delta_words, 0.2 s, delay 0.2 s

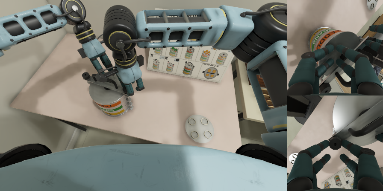R -47 380 231, 0 100 0, -53 0 85, 24, tips 18 -20 132, 19 21 131, -19 19 131, -19 -19 131. L -149 400 304, 32 85 -41, 51 -52 -68, 4, tips 19 10 131, 19 -10 131, -19 -10 131, -19 10 131. Base. Head 0 63. Camera 575, 0 89 45, 100 0 0

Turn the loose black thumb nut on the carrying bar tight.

R right 3 near 8 cw 29 close 18t500514494i500481492m500481492r500518493 L down 4 tipaway 0 open 5t500500500i500494502m500488504r500500500 B500500500 E500499
